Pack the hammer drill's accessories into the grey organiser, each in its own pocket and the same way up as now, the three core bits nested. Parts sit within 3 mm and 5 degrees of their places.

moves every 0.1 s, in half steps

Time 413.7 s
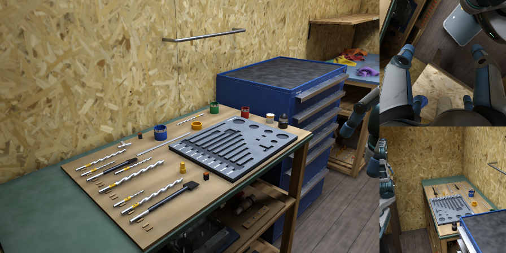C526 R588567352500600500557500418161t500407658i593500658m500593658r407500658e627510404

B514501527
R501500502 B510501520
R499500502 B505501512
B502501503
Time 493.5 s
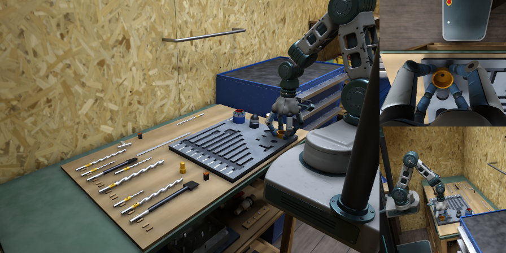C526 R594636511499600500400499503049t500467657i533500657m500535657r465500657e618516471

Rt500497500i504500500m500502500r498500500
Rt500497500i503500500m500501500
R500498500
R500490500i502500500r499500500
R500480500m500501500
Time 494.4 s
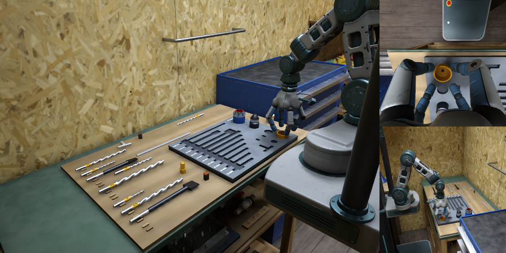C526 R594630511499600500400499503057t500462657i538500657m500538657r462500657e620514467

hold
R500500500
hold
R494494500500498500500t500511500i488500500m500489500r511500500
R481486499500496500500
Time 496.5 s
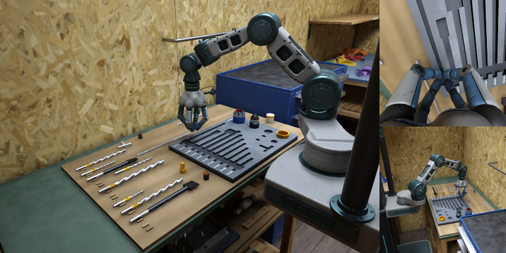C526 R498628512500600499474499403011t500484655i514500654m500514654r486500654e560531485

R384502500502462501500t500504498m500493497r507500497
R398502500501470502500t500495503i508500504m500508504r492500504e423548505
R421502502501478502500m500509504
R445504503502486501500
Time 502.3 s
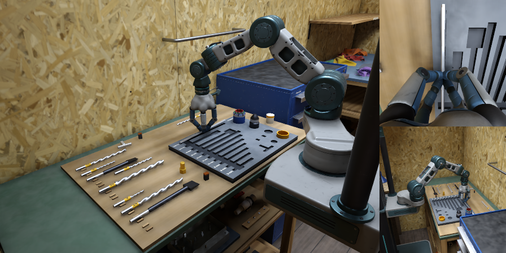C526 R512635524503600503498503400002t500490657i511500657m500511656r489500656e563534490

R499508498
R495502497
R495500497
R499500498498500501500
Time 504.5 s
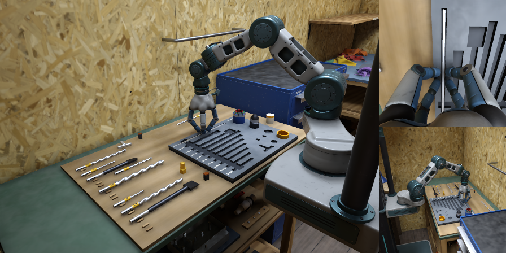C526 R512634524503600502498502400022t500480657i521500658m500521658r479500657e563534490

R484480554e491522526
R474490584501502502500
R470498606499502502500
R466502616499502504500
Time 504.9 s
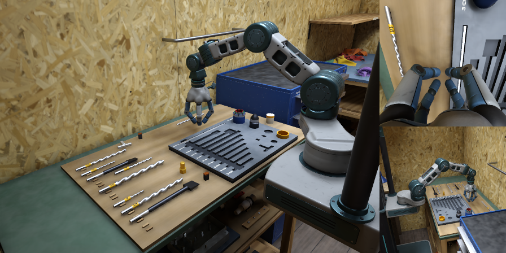C526 R507631540502600502497502400022t500480657i521500658m500521658r479500657e559540498

R467502618501502504500
R469500609507502509500
R473500595513502515500
R480502576515502517500
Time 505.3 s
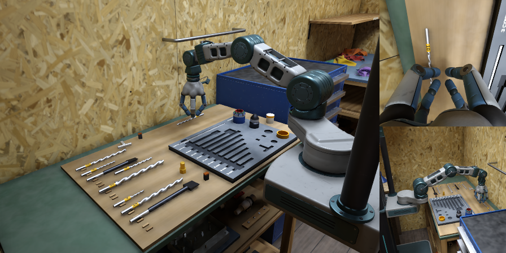C526 R501632561497600503496503400022t500480657i521500658m500521658r479500657e552551509

R486504554512502513500
R488506532
hold
hold
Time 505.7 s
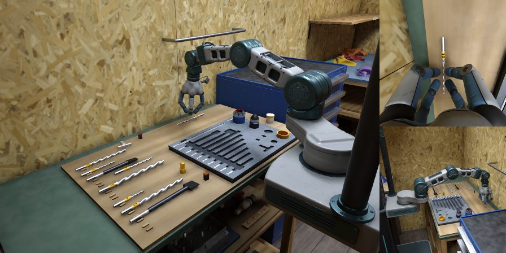C526 R498633571490599509495509401022t500480657i521500658m500521658r479500657e552555512

hold
R499512504494498493500
R495524505488496487500
R492534502488496489500
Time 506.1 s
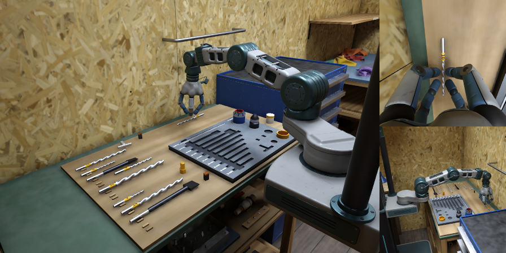C526 R498635572495600505496505400022t500480657i521500658m500521658r479500657e547560514

R496534499494498493500
R502528501
R500522500
R498512501
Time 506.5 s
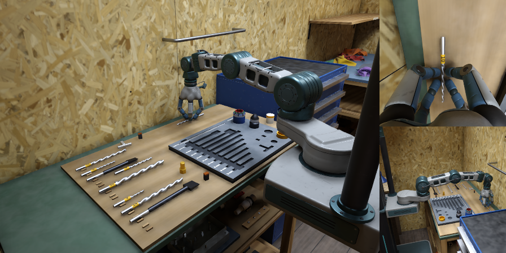C526 R498640572497600502497502400022t500480657i521500658m500521658r479500657e544566514

hold
R500500500
hold
hold
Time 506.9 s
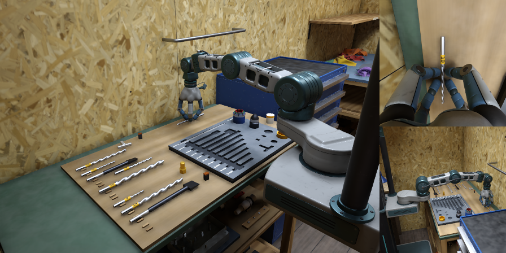C526 R498641572497600503497502400022t500480657i521500658m500521658r479500657e544566514

Rt500505500i494500500m500495500r505500500
hold
Rt500505500m500494500r505500500
Rt500505500i494500500m500494500r505500500
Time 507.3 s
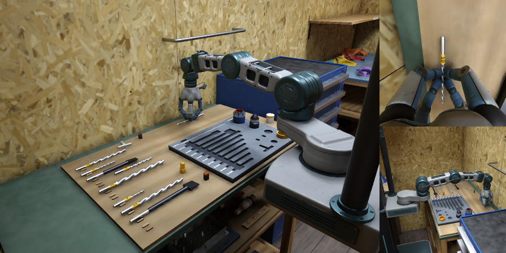C526 R498641572497600503497503400014t500484658i516500658m500517658r483500658e544566514

Rt500500499i499500500m500494500r501500500
Rt500505497i492500496m500493496r507500496
Rt500505497i491500495m500492495r508500496
Rm500494495
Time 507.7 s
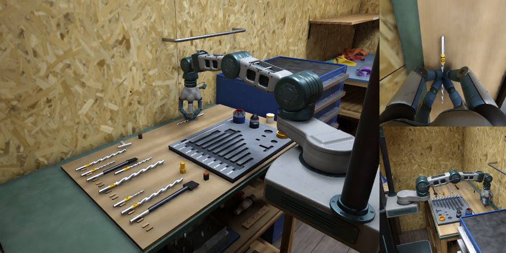C526 R498641572497600503497503400007t500487656i512500657m500512657r487500656e544566514

hold
Ri494500497m500494497r506500497
R500494500t500504498i493500496m500493497r507500496
R500480500t500505497i491500495m500492496r508500495
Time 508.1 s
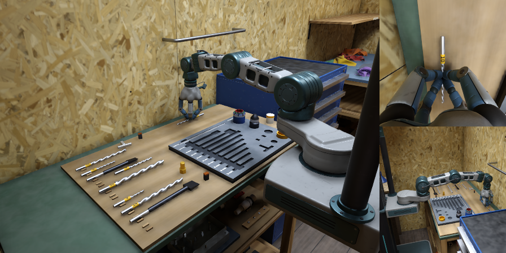C526 R498640572497600503497502400006t500487656i512500656m500512656r487500656e544566514

R504462491503506503500t500506497i490500495m500491495r510500495
R511452474509516508500t500507497i489500494m500489494r511500494e550428479
R523450456507530510500t500507496i488500493m500488493r512500493
R530462437497546503500t500508496i487500493m500487493r513500493
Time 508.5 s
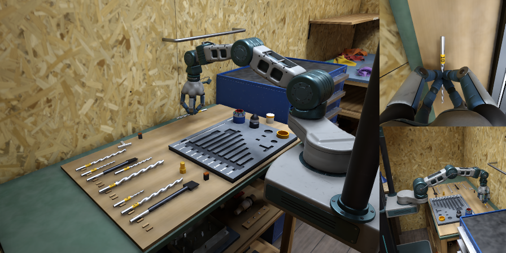C526 R501631566493599508481506402006t500487656i512500656m500512656r487500656e552553510

R529476425490560494500t500509495i486500492m500486492r514500492
R528488423490566493500t500510495i484500491m500485491r515500491
R531492427493568496500t500510494i483500490m500484490r517500490
R531496433496568499500t500511494i482500489m500483490
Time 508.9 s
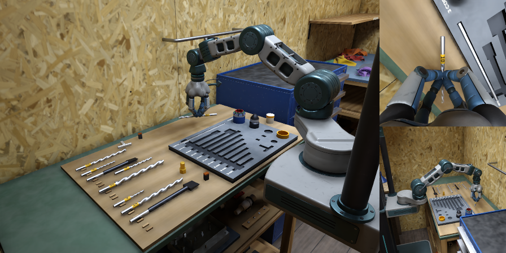C526 R506629552499600504443503418006t500487656i512500656m500512656r487500656e558542503

R528500436496568501500t500512493i481500488m500482488r519500488
R526500439498568501500t500513493i480500488m500481488r520500488
R525498441498568501500t500513492i479500486m500480487r521500487
R523498442498568501500t500514492i478500486m500478486r522500486e525476470
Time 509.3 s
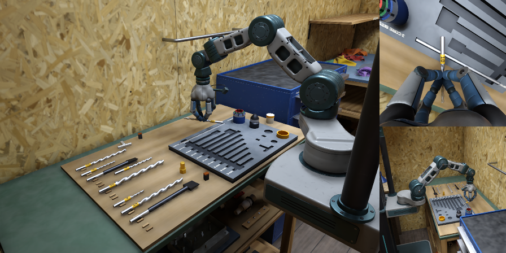C526 R512629537499600504408501461006t500487656i512500656m500512656r487500656e564534495

R523500443498568501500t500515491i477500485m500477485r523500485e525482472
R526500445500568500500i476500484r524500484
R523500443500568500500t500516490i475500483m500475483r525500483
R523500443500568500500t500517490i474500482r526500483
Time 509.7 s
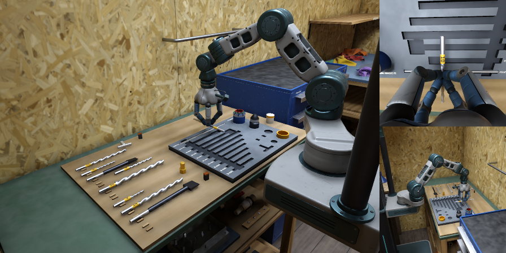C526 R517629525501600504401500510006t500487656i512500656m500512656r487500656e569529489

R524498445500568500500t500518489i473500481m500473481r527500481
R525498443500568500500i472500480r528500481
R525500441501568502500
R525500441501568502500
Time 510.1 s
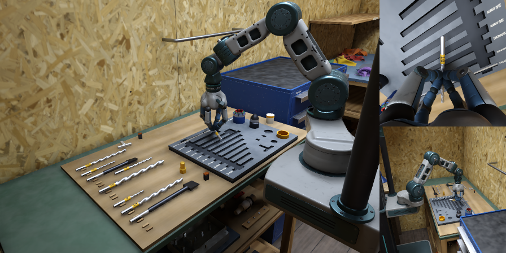C526 R523629513502600505418499557006t500487656i512500656m500512656r487500656e574524482

R525498441501568502500
R526498439500568500500
R527500434500568500500
R530500429502568501500e529486469
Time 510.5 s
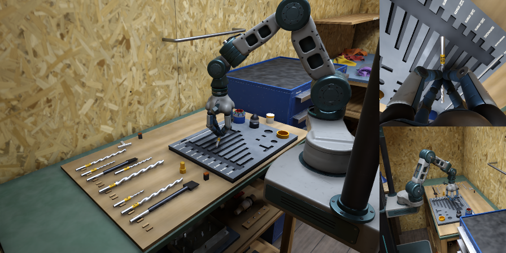C526 R528629499503600505455498589006t500487656i512500656m500512656r487500656e578520476

R533500426502568501500e532488466
R534502424502562501500e530490467
R530508431500552500500
R521516450500538500500
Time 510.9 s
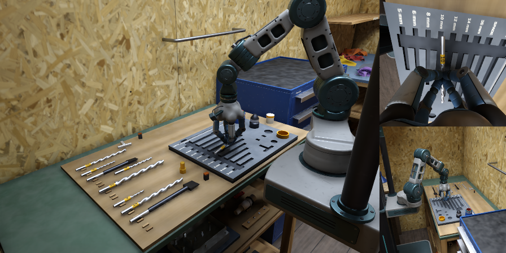C526 R535630484505600505495495600006t500487656i512500656m500512656r487500656e584517469

R511520472500524500500
R505512488
hold
hold
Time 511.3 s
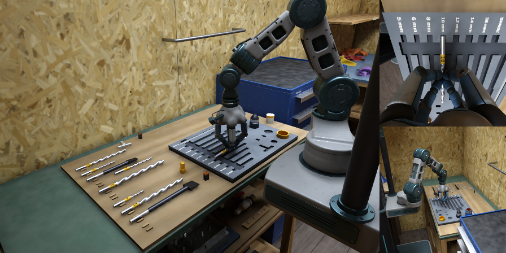C526 R536632482505600505502495600006t500487656i512500656m500512656r487500656e584517468

hold
R498506501500502500500
R500514500
R500518500
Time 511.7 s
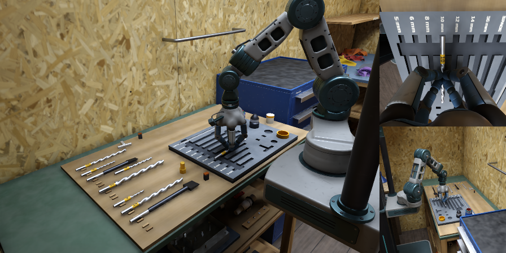C526 R536634482505600505503495600006t500487656i512500656m500512656r487500656e583518468

R500516500
R498510501
R498502499
R498500499
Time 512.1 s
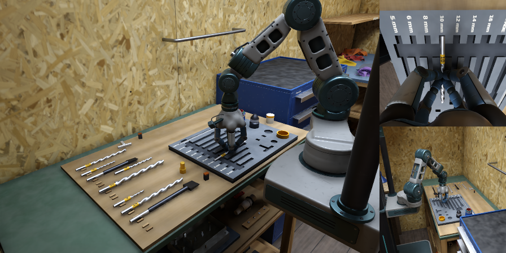C526 R536636482505600505503495600006t500487656i512500656m500512656r487500656e581519468

hold
R500502500
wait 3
Rt500516490i475500483m500475483r525500483
Rt500505496i489500492m500489492r511500492
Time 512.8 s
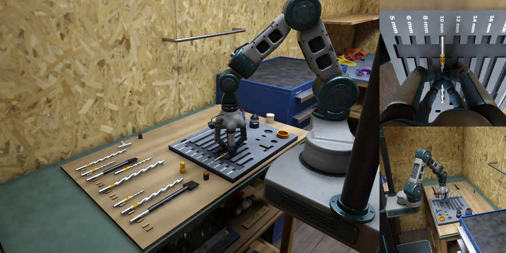C526 R536636482505600505503495600006t500487656i512500656m500512656r487500656e581519468

Rt500493500i506500499m500506499r494500499
Rt500488501i513500501m500513501r488500501
Rt500487503i515500503m500514503r486500503
Rt500492502i510500503m500510503r490500503
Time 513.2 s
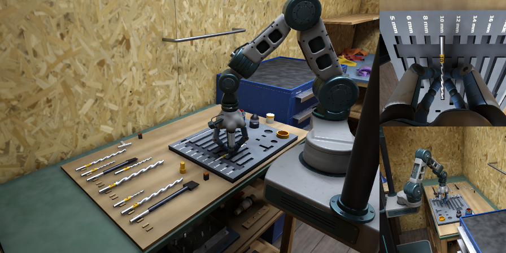C526 R536636482505600505503495600025t500477657i521500657m500521656r479500656e581519468

Rt500498501i504500501m500504501r496500501
hold
Rr501500500
Rm500499500
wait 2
R500492500
R498476499
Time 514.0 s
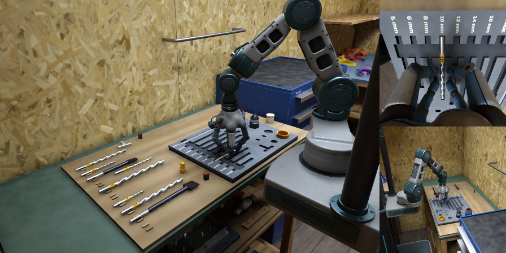C526 R535636482505600505503495600030t500475658i525500658m500524657r476500658e581519468

R486462487
R467456470498500501500
R442464450
R423480433498500501500
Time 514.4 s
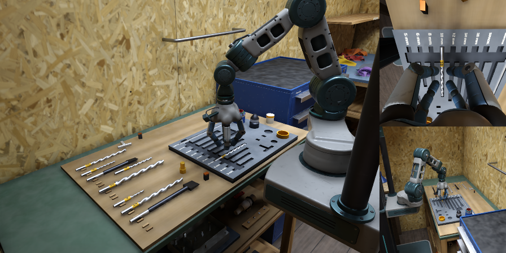C526 R529627476504600504503496600030t500475658i525500658m500524657r476500658e581517466

R409492422499500502500
R406498419499500502500
R406500419
R406500419497500503500e428528473
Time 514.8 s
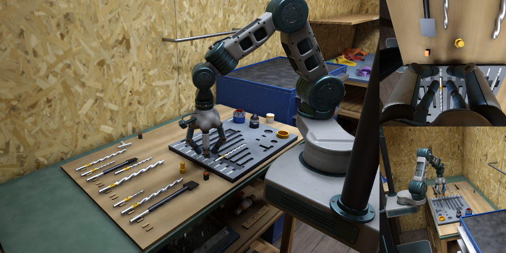C526 R509626459503600503503497600030t500475658i525500658m500524657r476500658e566520462

R406500419e429532470
R408500418497500503500
R406502419497500505500
R406502419
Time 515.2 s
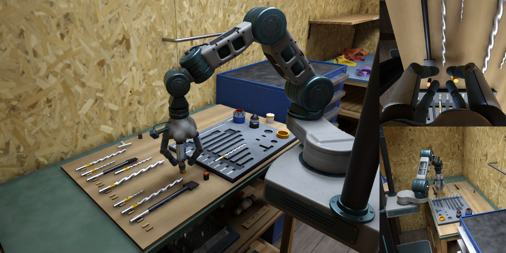C526 R492626444502600501504498600030t500475658i525500658m500524657r476500658e550527455

R414504425499498502500
R426512436499498502500
R445522453
R470530473499500502500
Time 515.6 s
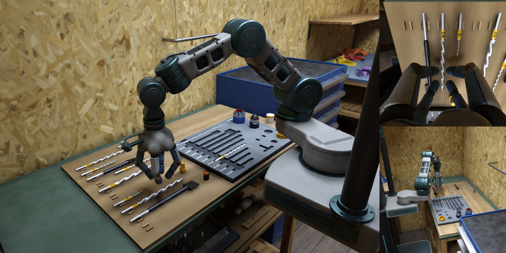C526 R475628429501600501503499600030t500475658i525500658m500524657r476500658e535534447

R486526487
R495514497
hold
hold
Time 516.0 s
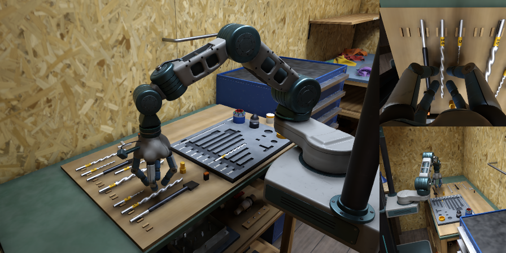C526 R471633426501600500503500600030t500475658i525500658m500524657r476500658e533536446

hold
R504514501
R507528502500502500500
R505534503
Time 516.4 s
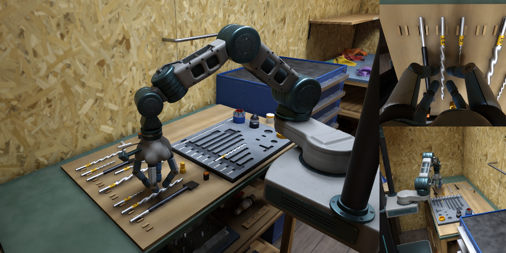C526 R472636427501600500503500600030t500475658i525500658m500524657r476500658e533537446

R502530501e498516501
R500524500e498518501
R501518502
R500510500
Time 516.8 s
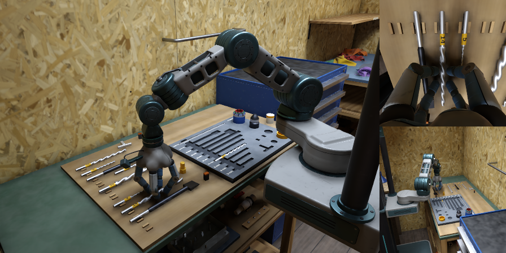C526 R473641427501600500504500600030t500475658i525500658m500524657r476500658e532540446

R500504500
hold
hold
Rt500506500i495500500m500495500r505500500
hold
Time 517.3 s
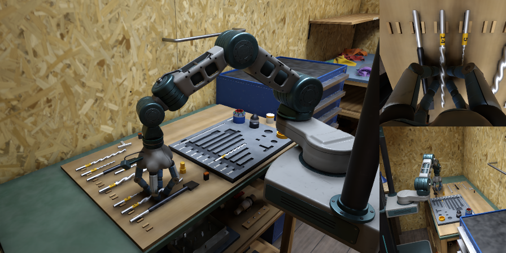C526 R473641427501600500504500600028t500476658i524500658m500524657r476500658e532540446

Rt500506500i495500500m500495500r506500500
Rt500501500i495500500m500500499r506500500
Rt500505498i494500498m500494498r506500498
Rt500513493i482500490m500481490r517500490
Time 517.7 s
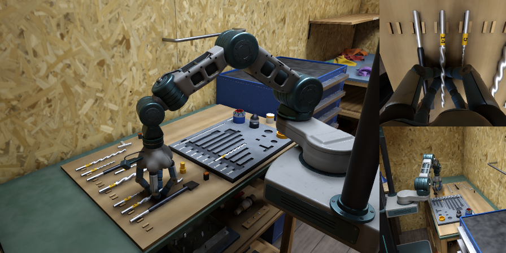C526 R473641427500600500504500600020t500481658i520500658m500520657r481500658e532540446

Rt500520489i472500482m500471483r528500482
Ri472500482m500473483r527500482
Rt500514492i479500487m500478487r521500487
Ri478500486m500477486r522500486
Rt500515491i477500485m500476485r523500485
Rt500516491i476500485m500475484r524500484
R500494500i475500483m500474483r525500483
R500480500
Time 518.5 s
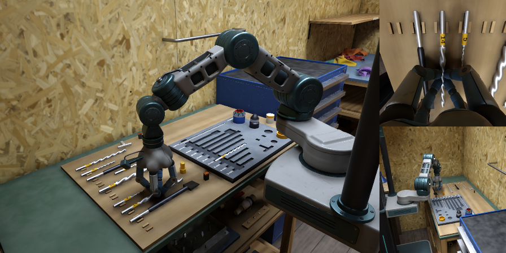C526 R472641427500600500504500600012t500485655i515500655m500516655r485500655e532540446

R506458507t500517490i474500483m500473483r526500483
R518438520
R535434542
R555442568
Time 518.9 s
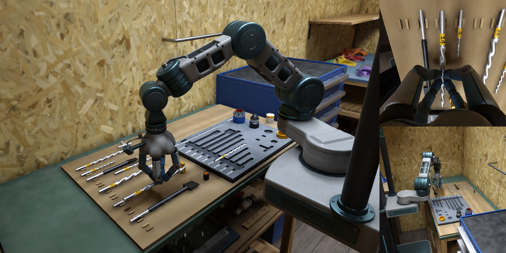C526 R476630431500600500504500600012t500485655i515500655m500516656r485500655e538533449

R570458586
R579474594501500498500
R582486597
R582494597
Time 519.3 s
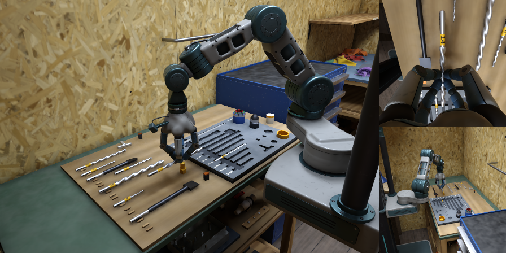C526 R492624450500600501503499600011t500485655i515500655m500516656r485500655e555524459

R582498599501500498500
R582500597503500497500e567486531
R582498597503500497500e566490529
R584498599
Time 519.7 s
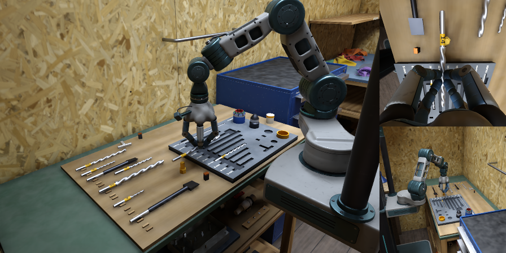C526 R510624471501600502503498600011t500485655i515500655m500516656r485500655e570520466

R580500600501500498500
R580502598
R575510589501500498500
R563522576
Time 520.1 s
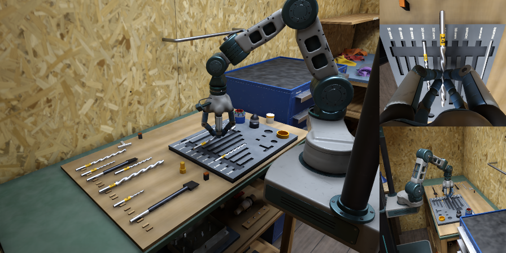C526 R525624489502600502503498600011t500485655i515500655m500516656r485500655e581518472

R544532554501500498500
R525538530
R512530513
hold
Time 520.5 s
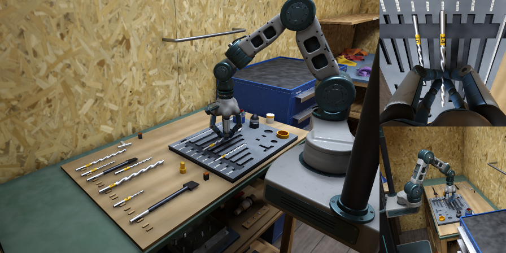C526 R533632499504600503503497600011t500485655i515500655m500516656r485500655e581520475

hold
R499498498
hold
R500500500
